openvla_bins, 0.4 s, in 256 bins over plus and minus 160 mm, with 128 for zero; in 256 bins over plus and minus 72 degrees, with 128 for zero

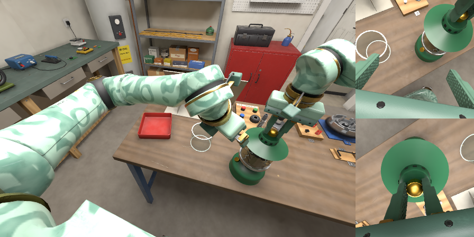R 297 40 426, 0 72 70, -84 -38 38, 24. L 140 31 399, 46 36 81, 57 58 -58, 110. Base. Head 21 45. Camera 1451, 0 -71 -70

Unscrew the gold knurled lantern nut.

127 128 128 128 128 128 84 128 128 128 128 128 128 255 128 128 128 128 128
